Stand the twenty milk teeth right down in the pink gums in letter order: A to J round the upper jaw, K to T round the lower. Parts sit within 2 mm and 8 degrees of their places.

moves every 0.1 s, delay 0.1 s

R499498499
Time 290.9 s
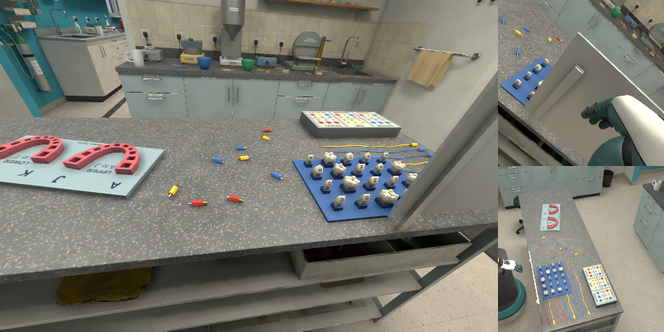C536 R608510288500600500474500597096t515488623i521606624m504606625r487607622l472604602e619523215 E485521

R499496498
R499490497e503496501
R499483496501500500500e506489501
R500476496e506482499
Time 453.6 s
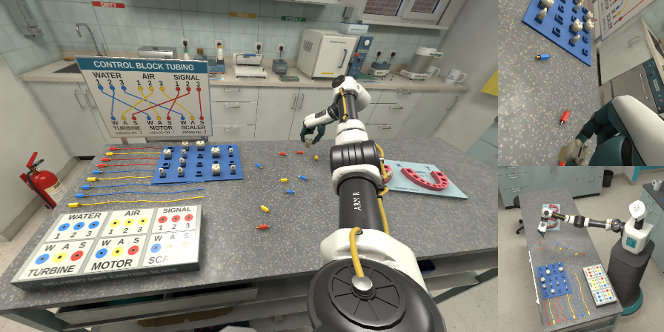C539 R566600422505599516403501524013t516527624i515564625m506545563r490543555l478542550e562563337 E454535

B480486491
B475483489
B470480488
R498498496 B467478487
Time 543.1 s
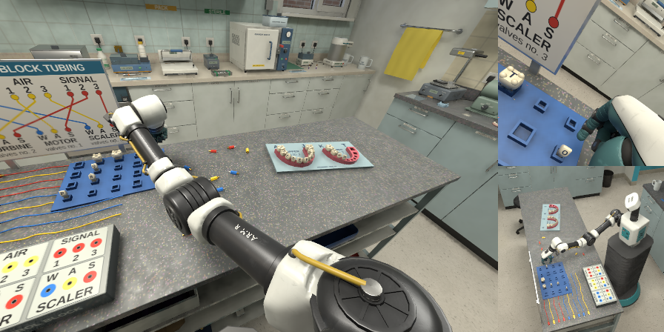C539 R416607401492600496461500592021t515521624i515572625m507543574r490540566l478539559e476581316 E454535

R502495496
hold
hold
hold
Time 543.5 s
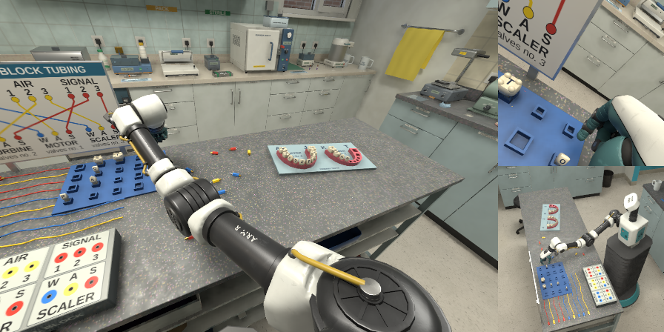C539 R416606401492600497461500592021t515521624i515572625m507543574r490540566l478539559e474582317 E454535

hold
hold
hold
hold
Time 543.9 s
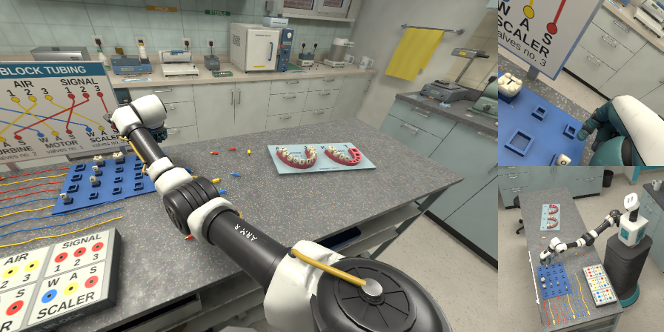C539 R416607401492600497461500592021t515521624i515572625m507543574r490540566l478539559e474581317 E454535

hold
hold
R499502498t500505500i500495500
R498507498
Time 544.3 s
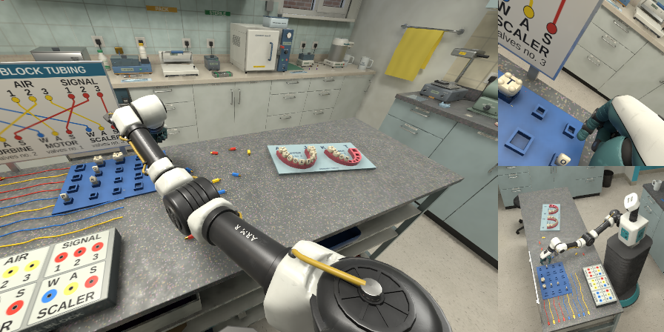C539 R415607401492600497461500592021t515521624i515572625m507543574r490540566l478539559e474581318 E454535

R499514497t500505500i500495500
R500518498t500504500i500495500
R500516498t499504500i500495500
R501509498t499504500i500495500
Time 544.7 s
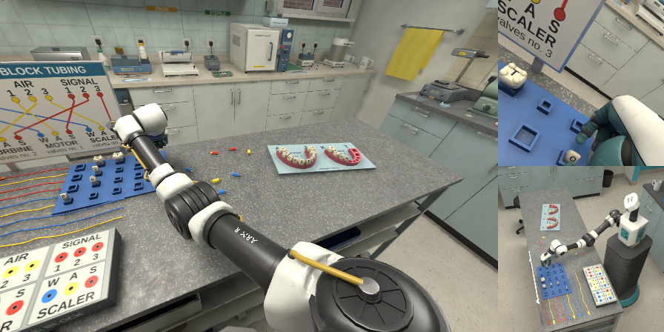C539 R415614401492600496461500592012t515527624i515565626m507543574r490540566l478539559e474583317 E454535

R500502498t500504500i501495500
Rt500504500i500495500
Rt500505500i500495500
Rt500505500i500495500
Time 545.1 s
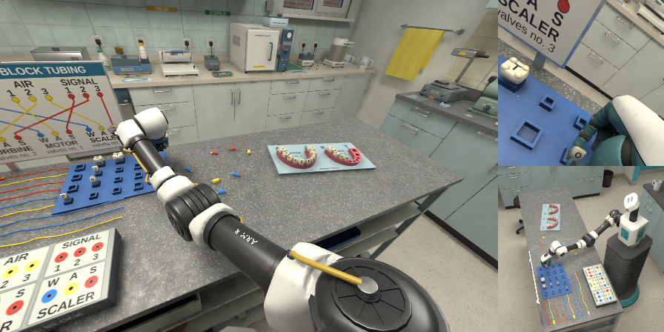C539 R415616401492600497461500592004t515532625i516559626m507544574r490540566l478539559e475585316 E454535

Rt500502499i500497499
Rt501508497i502491496m500500498r500500498l501500499
Rt502513495i503486494m500500497r500500497l501500497
Rt502516494i503485494
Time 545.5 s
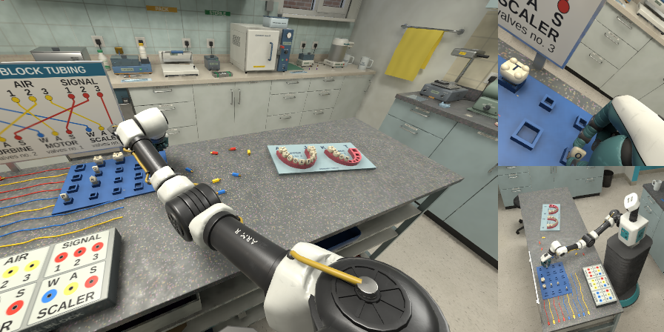C539 R415616401492600497461500592002t515533624i516557625m507544573r490540565l479539558e475584316 E454535

Rm500500497r500500497
Rt502515495m500500497r500500497l501500498
Rm500500497l501501498
Rm500500497r500500497l500500498
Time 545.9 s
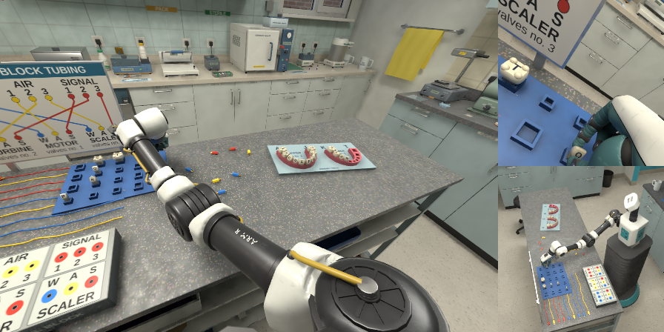C539 R415616401492600497461500592001t515534624i517557625m507544569r490540561l479540555e475585316 E454535

Rm500500497r500500497l500500498
hold
R500495498m500500497r500501497l500501498
R500488498
R501479498
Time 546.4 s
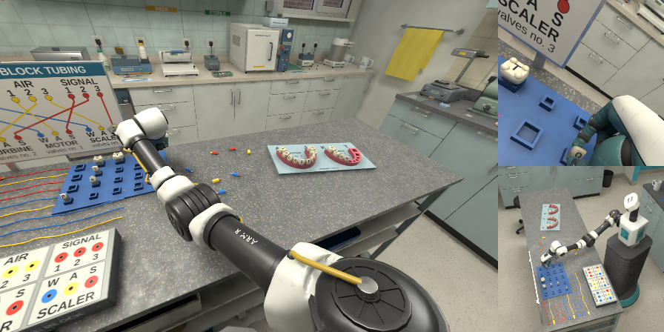C539 R415615401492600497461500592001t515534624i517557625m507544565r491540558l479540553e474584316 E454535

R502472499m500501498r499501499l500501499
R507471500
R514475501
R524480504500502500500t503515496r500502499
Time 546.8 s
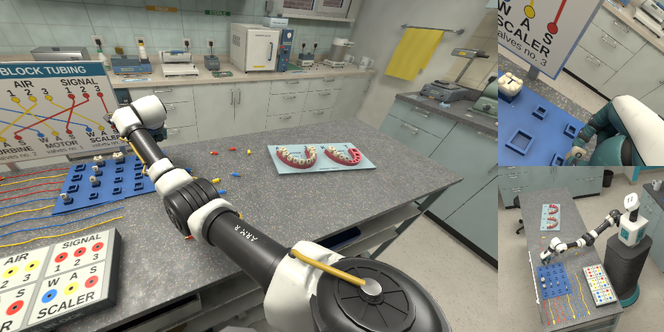C539 R416605401492600497461500592002t515534624i517557625m507545563r490541557l478541552e474581318 E454535

R536486507
R545491509500502500500
R551494511500503500500
R553496511500504500500
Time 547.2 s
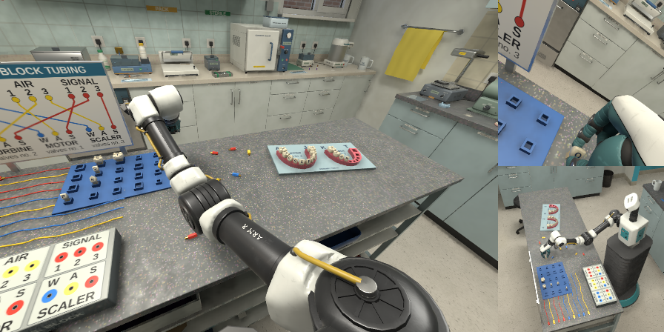C539 R431600404492600497463499593002t516534624i517557625m507545563r490543556l478541551e481586322 E454535

R554496511499504500500
R553496511499503500500
R554496512500503499500
R554497512500503499500
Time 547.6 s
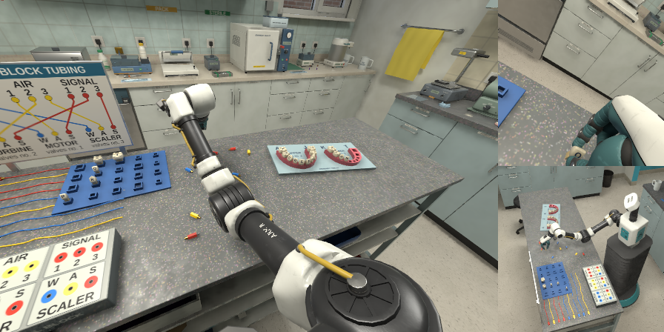C539 R454599410491600497468500595002t516534624i517557625m507545563r490543556l478541551e496593328 E454535

R553497511500503500500
R554498511500503500500
R554498511500503500500
R554498512500504500500
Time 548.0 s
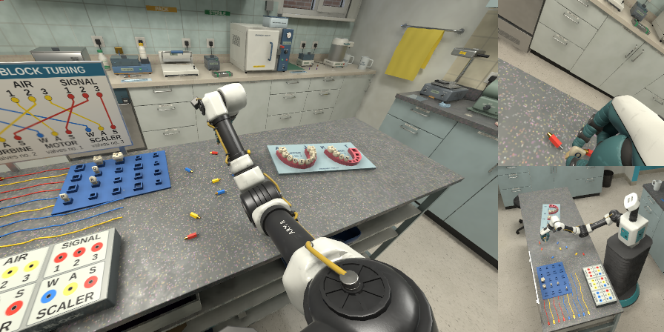C539 R480598416492600498473500596002t516534624i517557625m507545563r490543556l478541551e521595334 E454535

R554498512500504500500
R553499511500503500500
R554499511500503500500
R554499511500504500500
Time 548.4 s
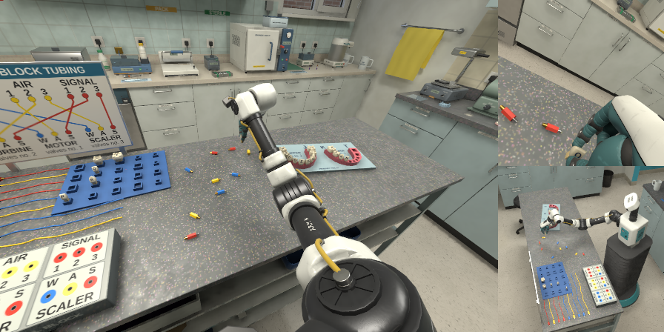C539 R500599421492600498478500598002t516534624i517557625m507545563r490543556l478541551e536593335 E454535

R554499511500504500500
R554500511500503500500
R553500511500503500500
R554500512501503500500
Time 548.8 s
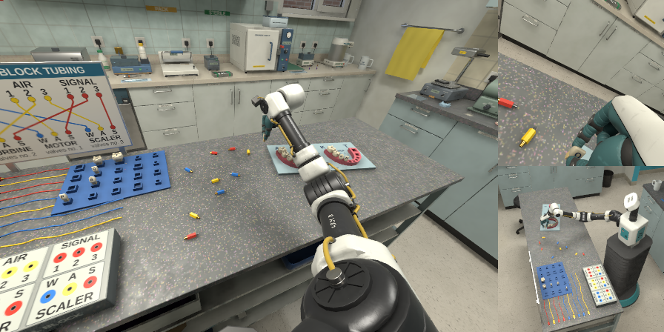C539 R527600428491600498483500599002t516534624i517557625m507545563r490543556l478541551e559583334 E454535

R554501511501503500500t503515495i501486495
R552501510500504500500
R547501509500504500500
R539500508
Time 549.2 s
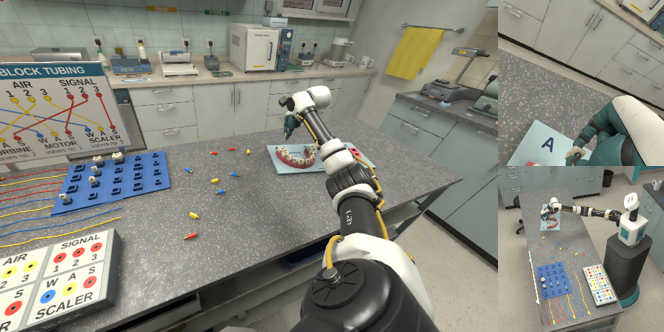C539 R547601433491600499488500599002t516534624i516558625m507545563r490543556l478541551e565577333 E454535

R531499506501502499500
R522500503
R513500500
R506498498
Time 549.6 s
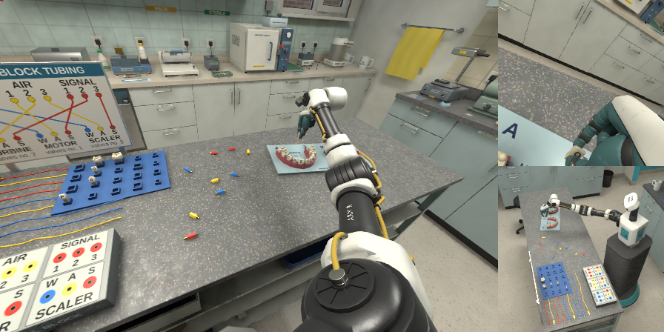C539 R562602437491600499491500600002t517534624i516558625m507545563r490543556l478541551e563574335 E454535

R502498497
hold
hold
hold
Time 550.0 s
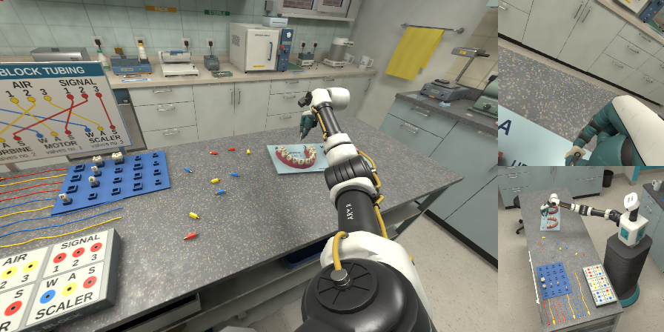C539 R563602437491600499491500600002t517534624i516558625m507545563r490543556l478541551e563574335 E454535

hold
hold
R500497496t501515495
hold
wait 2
